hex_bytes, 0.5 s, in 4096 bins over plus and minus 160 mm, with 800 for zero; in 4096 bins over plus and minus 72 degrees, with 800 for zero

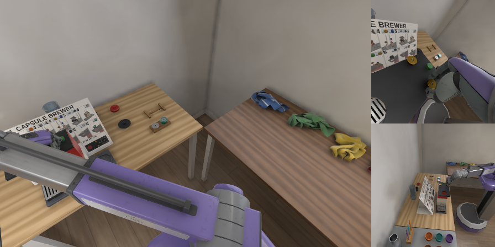R -521 589 380, -1 100 0, 56 0 83, 20, tips 15 31 122, 24 65 123, 6 66 122, -8 29 65, -17 31 57. Base. Camera 894, 0 75 66, 100 0 0

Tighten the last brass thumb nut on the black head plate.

8008067FE7FC8016DDC6A7DF77282881086380C8008558138037FD81F800800800800800800
